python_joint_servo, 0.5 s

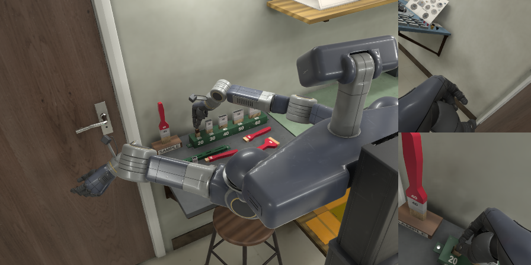R joints -9 80 -67 29 54 -55 44, 713 85 99, -4 27 -96, 100 1 -4, 0, tips 15 41 125, 17 54 126, 7 44 74, -10 40 66, -21 39 60. L joints 43 93 -131 57 49 -82 -163, 577 607 119, 58 68 -44, 77 -63 4, 18, tips 15 -24 125, 16 -70 126, 6 -44 74, -10 -40 66, -21 -39 59. Torso joints 522. Base. Camera -401 527 959, 74 -30 -60, -42 -90 -7
right.servo_j([-0.162, 1.392, -1.165, 0.511, 0.945, -0.967, 0.771])
right.gripper.move(0.000)
right.move_thumb(0.015, 0.041, 0.125)
right.move_index(0.017, 0.054, 0.126)
right.move_middle(0.007, 0.044, 0.074)
right.move_ring(-0.010, 0.040, 0.066)
right.move_little(-0.021, 0.039, 0.060)
left.servo_j([0.752, 1.616, -2.282, 0.990, 0.857, -1.439, -2.853])
left.gripper.move(0.018)
left.move_thumb(0.015, -0.024, 0.125)
left.move_index(0.016, -0.070, 0.126)
left.move_middle(0.006, -0.044, 0.074)
left.move_ring(-0.010, -0.040, 0.066)
left.move_little(-0.021, -0.039, 0.059)
torso.move(0.522)
base.move(0.000, 0.000, 0.000)

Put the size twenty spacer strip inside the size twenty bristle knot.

right.servo_j([-0.068, 1.319, -1.095, 0.617, 0.994, -0.885, 0.766])
right.move_thumb(0.015, 0.047, 0.123)
right.move_index(0.017, 0.048, 0.123)
right.move_middle(0.007, 0.044, 0.069)
right.move_ring(-0.010, 0.040, 0.061)
right.move_little(-0.021, 0.039, 0.056)
left.servo_j([0.753, 1.615, -2.282, 0.989, 0.857, -1.437, -2.853])
left.gripper.move(0.017)
left.move_thumb(0.016, -0.024, 0.125)
left.move_index(0.015, -0.069, 0.126)
left.move_ring(-0.010, -0.040, 0.065)
